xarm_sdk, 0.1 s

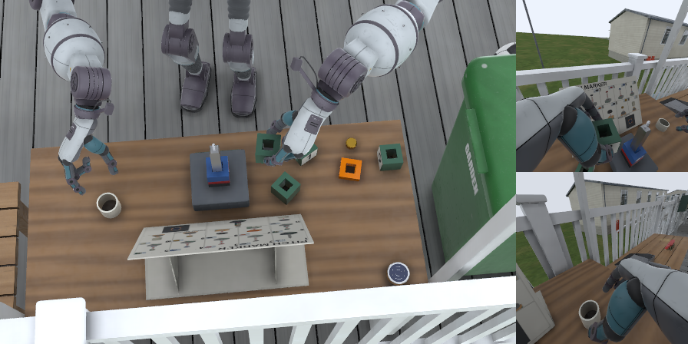R 721 -159 107, 43 41 -80, 68 -73 0, 48, tips 22 11 154, 21 105 154, 9 54 93. L 642 284 280, 2 -57 -82, -100 -4 1, 31, tips 22 -22 153, 22 -92 155, 9 -56 79. Camera 1290 356 1804, -35 -6 -93, -14 99 -1
right.set_servo_cartesian([721.3, -159.4, 107.3, -179.7, -36.4, 43.0])
right.set_gripper_position(345)
right.move_thumb(21.8, 11.0, 153.5)
right.move_index(21.4, 104.9, 154.4)
right.move_middle(8.8, 54.4, 92.8)
left.set_servo_cartesian([641.8, 283.6, 279.6, 179.4, -34.6, -87.1])
left.set_gripper_position(224)
left.move_thumb(21.6, -22.2, 153.1)
left.move_index(21.6, -92.0, 154.6)
left.move_middle(8.9, -56.0, 78.7)

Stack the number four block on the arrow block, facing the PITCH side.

right.set_servo_cartesian([721.3, -159.5, 107.4, -179.7, -36.4, 43.0])
right.move_thumb(21.8, 10.8, 153.0)
right.move_index(21.3, 104.5, 154.4)
right.move_middle(8.8, 54.5, 93.2)
left.set_servo_cartesian([635.5, 253.4, 310.7, 179.5, -35.1, -80.7])
left.set_gripper_position(116)
left.move_thumb(23.6, -49.3, 147.1)
left.move_index(25.6, -64.0, 147.6)
left.move_middle(8.9, -56.1, 78.7)
